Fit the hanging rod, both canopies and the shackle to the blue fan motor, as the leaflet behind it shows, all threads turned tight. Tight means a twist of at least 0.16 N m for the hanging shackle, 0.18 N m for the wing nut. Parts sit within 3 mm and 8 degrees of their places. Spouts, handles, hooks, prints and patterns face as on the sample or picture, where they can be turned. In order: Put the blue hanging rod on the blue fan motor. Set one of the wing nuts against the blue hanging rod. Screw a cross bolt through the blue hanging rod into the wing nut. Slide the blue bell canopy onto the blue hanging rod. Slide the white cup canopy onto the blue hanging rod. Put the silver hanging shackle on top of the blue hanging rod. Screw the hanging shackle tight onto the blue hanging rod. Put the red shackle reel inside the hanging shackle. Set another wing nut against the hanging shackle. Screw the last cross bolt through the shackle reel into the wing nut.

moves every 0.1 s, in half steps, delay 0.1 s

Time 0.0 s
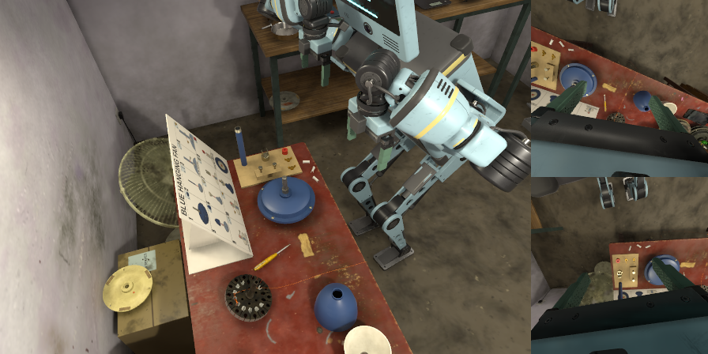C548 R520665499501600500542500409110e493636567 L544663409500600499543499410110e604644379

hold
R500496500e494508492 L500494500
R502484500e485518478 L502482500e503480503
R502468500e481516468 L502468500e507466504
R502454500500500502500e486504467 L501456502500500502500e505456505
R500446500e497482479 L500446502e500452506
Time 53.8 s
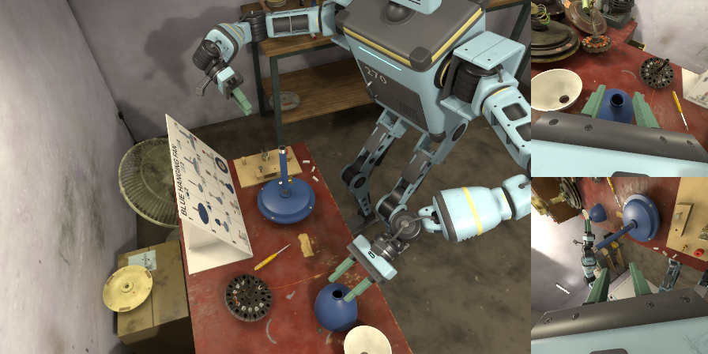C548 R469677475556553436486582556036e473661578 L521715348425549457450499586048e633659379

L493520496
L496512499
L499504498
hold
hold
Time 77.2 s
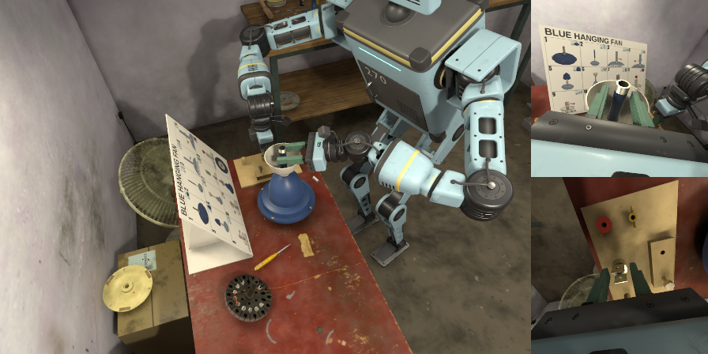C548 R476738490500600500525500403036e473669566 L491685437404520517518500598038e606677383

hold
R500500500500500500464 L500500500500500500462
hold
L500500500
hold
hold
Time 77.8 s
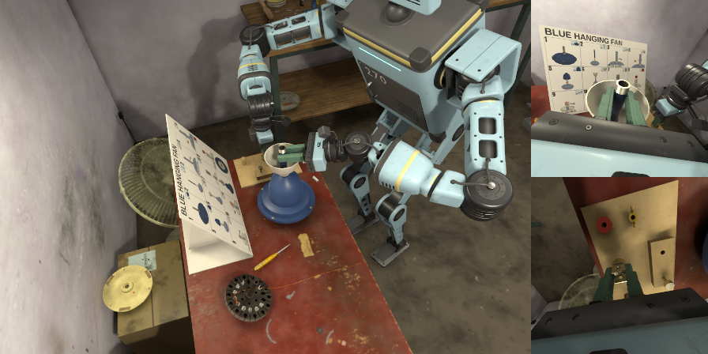C548 R476738490500600500525500403021e473669566 L491685437404520517518500598021e606677383

hold
R500492500 L500500500500498500500
R500482498
R501464494 L500500500500498500500
R505448487 L500500500500498500500
R508428477 L500500500500496500500
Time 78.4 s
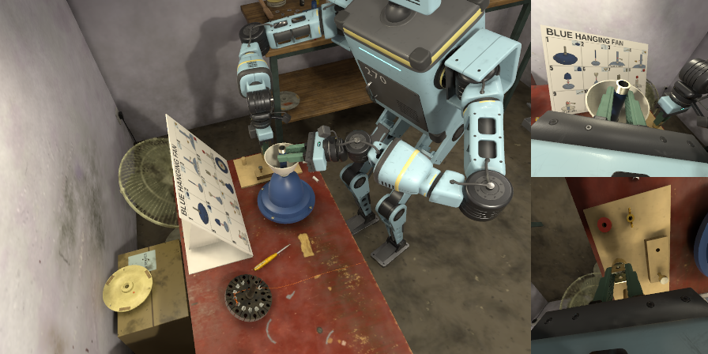C548 R476732489500600500525500403020e473667566 L491685437403520516516500599021e606677383

R512414468 L500500500500496500500
R515402456 L500500500500496500500
R519396451 L500500500500496500500
R519394449
R519396449 L500500500500498500500
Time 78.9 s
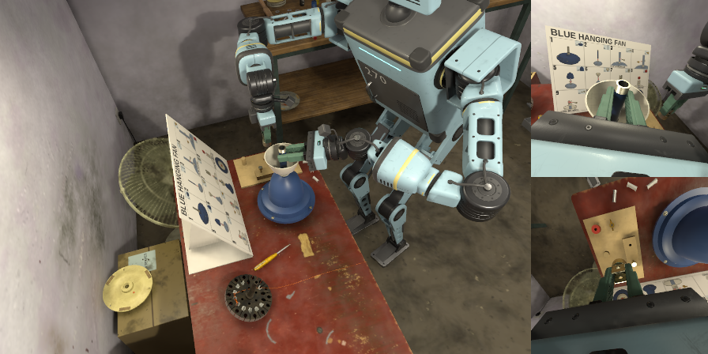C548 R481705477501600500525500403020e473654554 L491685437403520512513500599021e605678384

R518398447
R519400443 L500500500500498500500
R521410433
R524422424
R525438411
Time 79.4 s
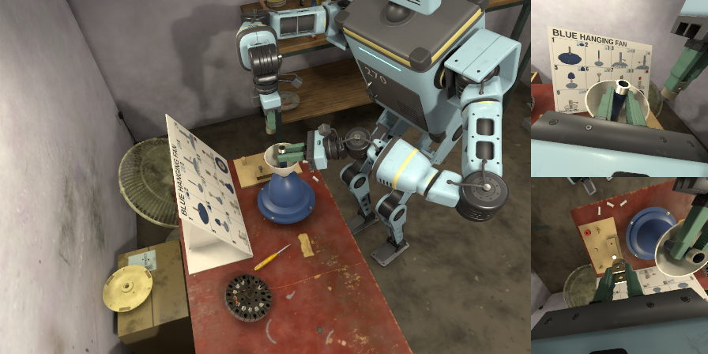C548 R486680461501600500525500403020e479641535 L491685437403520511511500599021e605679384

R527454404
R526470408
R521482419
R513494441
R508502463
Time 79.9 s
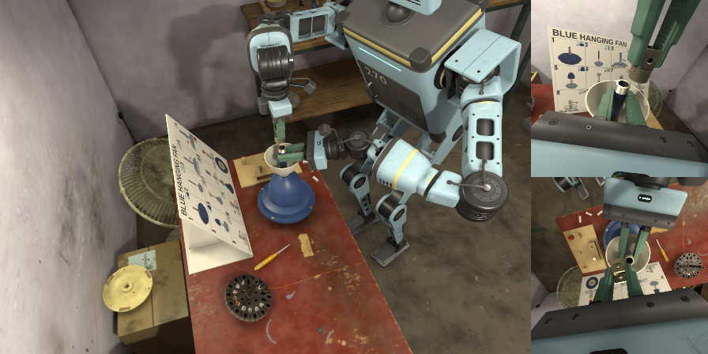C548 R492672439501600501525500403020e494635513 L491685437403519511511500599021e605679384

R503504482
hold
hold
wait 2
R500502500500498500500
R500504500500494500500
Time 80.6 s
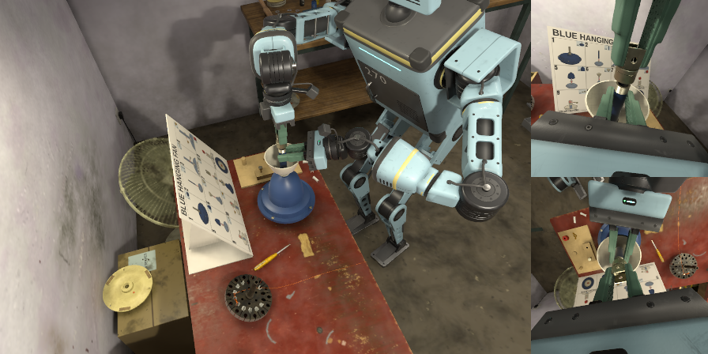C548 R493673436501600500525500403020e496635511 L491685437403520511511500599021e605679384

R500506502498490500500
R500508502498488500500
R500508502500490500500
R500510500500494500500
R502508500
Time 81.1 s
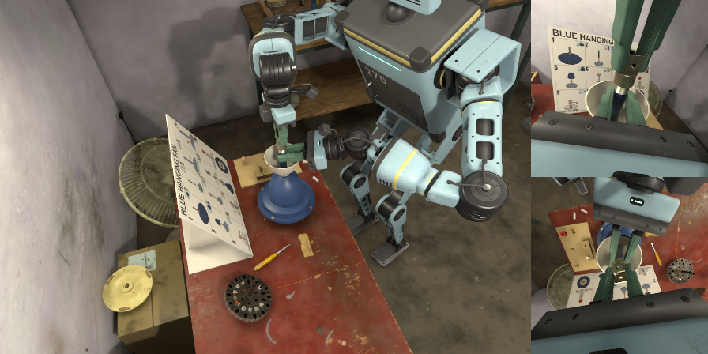C548 R493674437501600500533499406020e495636512 L491685437403520511511500599021e605679384

R500504500
R500502500
hold
hold
hold
R500506500
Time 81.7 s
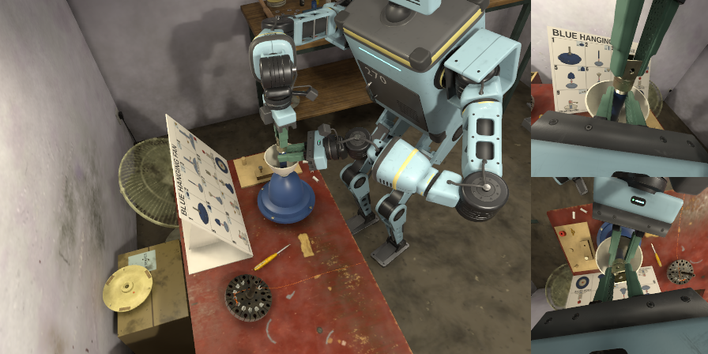C548 R493676436501600499534499406020e494637512 L491685437403520511511500599021e605679384

R502510500500500502500
R502508500
R500504500500504500500
R500504500500528500500
R500504500500556500500
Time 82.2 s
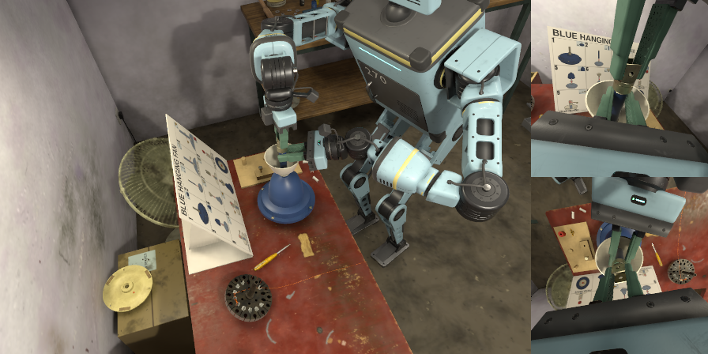C548 R493677437500600499530499405020e494638512 L491685437403520511511500599021e605679384

R500504500500586498500
R500504498500606498500
R500504498500616498500
R500504500500616500500
R500504500498616500500
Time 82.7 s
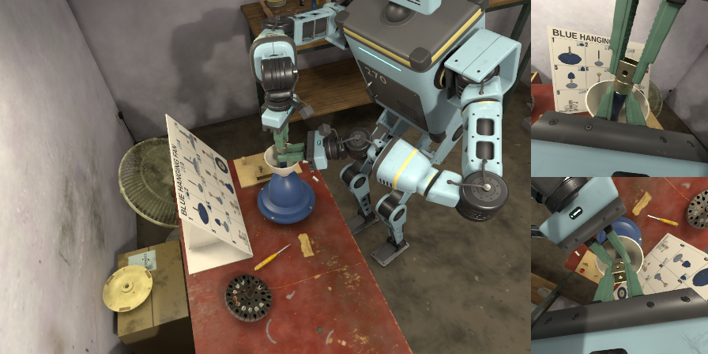C548 R493677436500600500447500415020e494637512 L491685437403520511511500599021e605679384

R500504500499618498500e500494500
R498504500500618498500
R499504498500616500500
R500504500500616500500
R500504500498618500500
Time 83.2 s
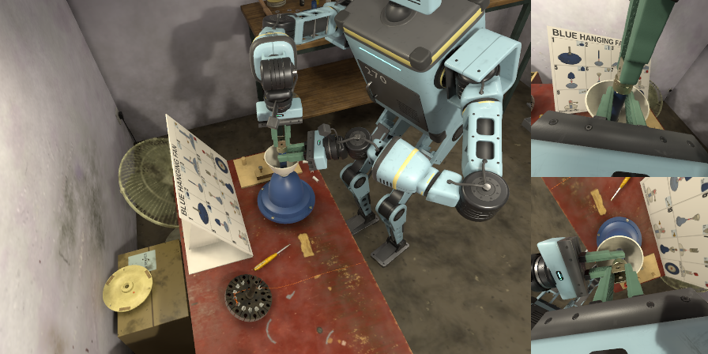C548 R493677436500600501400500506020e495636512 L491685437403520511511500599021e605678384

R498504500498618500500
R498504500500618500500
R498504500500618500500
R500504500500618500500
R500504500500618500500
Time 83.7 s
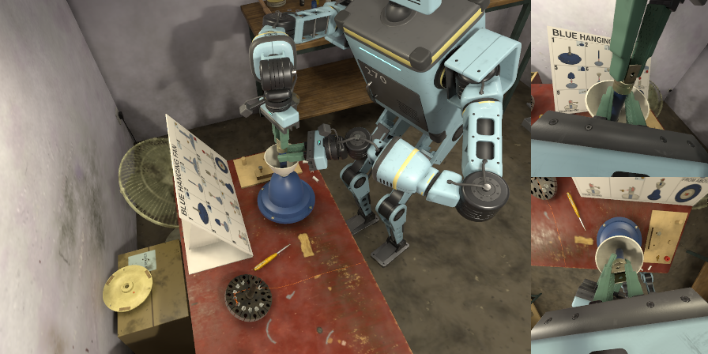C548 R492677436501600500457500590020e495635512 L491685437403520511511500599021e605679384

R500504500500616500500
R500504500500616500500
R500504502500618500500
R500504500500618500500
R500504500500614500500
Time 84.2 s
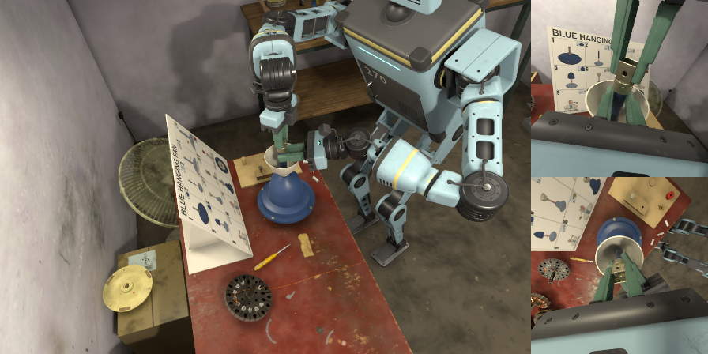C548 R493677437501600500559500581020e495634513 L491685437403520511511500599021e605679384

R500504500500600500500
R500504500500582500500
R500504500500548500500
R500504500500518500500
hold
